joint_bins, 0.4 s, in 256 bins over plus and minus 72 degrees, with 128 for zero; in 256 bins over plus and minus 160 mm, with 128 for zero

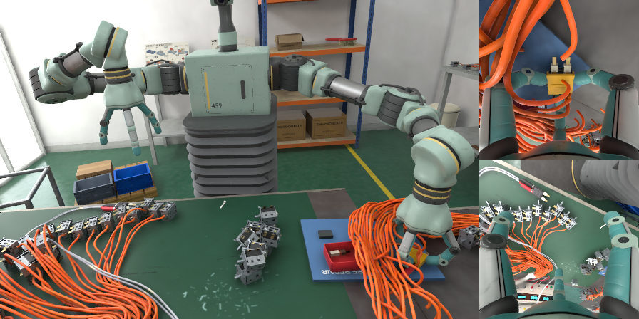R joints 98 46 -70 119 -127 142 112, 400 -212 233, 0 0 -100, 0 100 0, 142, tips 0 -82 147, 71 41 147, -71 41 147. L joints 74 51 -72 65 -132 105 52, 582 439 20, 6 -6 -100, 28 96 -4, 37, tips 0 32 133, 25 -13 132, -19 -8 132. Torso joints 251. Base. Camera 1094 165 510, -89 -13 -44, -11 99 -7

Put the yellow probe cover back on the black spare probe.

128 128 128 128 128 128 128 255 128 128 128 128 128 128 128 128 128 128 128 128 127 128 128 128 40 128 133 131 132 123 131 126 127 129 128 128 128 128
